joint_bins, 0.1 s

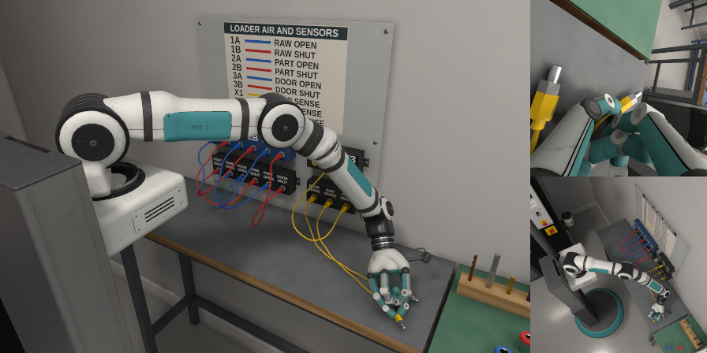R joints 37 89 53 128 -64 28, 427 -495 897, -56 -47 -68, -78 57 26, 14, tips 0 -9 146, -14 4 120, 15 22 108, -6 7 148, 20 7 92. Torso joints 933. Base. Camera -322 -642 1646, 73 51 -46, 56 -83 -4

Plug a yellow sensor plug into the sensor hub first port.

127 122 138 124 132 131 0 128 128 128 128 128 128 128 128 128 128 128 128 128 128 128 128 128 128 128
